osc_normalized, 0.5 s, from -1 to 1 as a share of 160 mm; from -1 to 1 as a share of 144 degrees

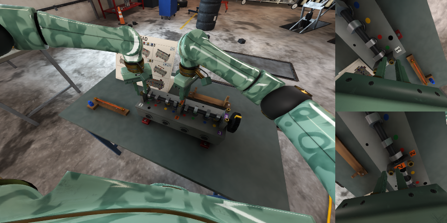R 500 -9 166, 0 0 -100, -85 53 0, 24. L 497 188 166, 0 0 -100, -46 89 0, 24. Base. Camera 134 11 530, 59 9 -80, 15 -99 0

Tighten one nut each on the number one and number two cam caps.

[-0.001, -0.003, 0.003, -0.001, 0.000, 0.093, 0.56, -0.002, 0.002, 0.003, 0.001, -0.002, 0.094, 0.56, 0.000, 0.000, 0.000]
